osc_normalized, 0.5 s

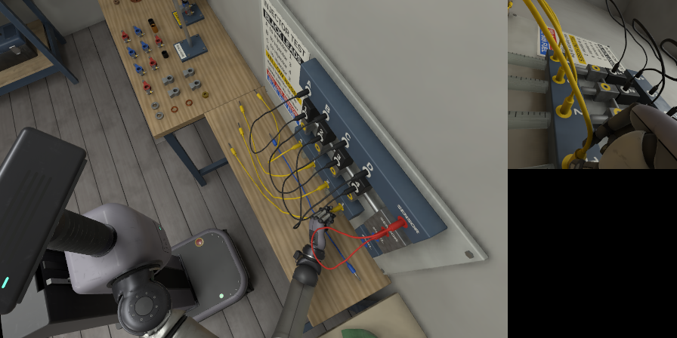R 578 -134 947, 93 24 -28, 1 74 67, 7, tips 13 25 104, 13 54 105, 6 36 61, -8 33 55. Base. Camera 341 -255 1819, 10 38 -92, 89 -44 -8

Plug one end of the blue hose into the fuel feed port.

[-0.313, -0.274, -0.114, -0.069, 0.185, -0.331, 0.76, 0.000, 0.000, 0.000, 0.001, -0.006, 0.000, 0.000, 0.000, 0.000, 0.000, 0.000, 0.000, 0.000, 0.000, 0.000]
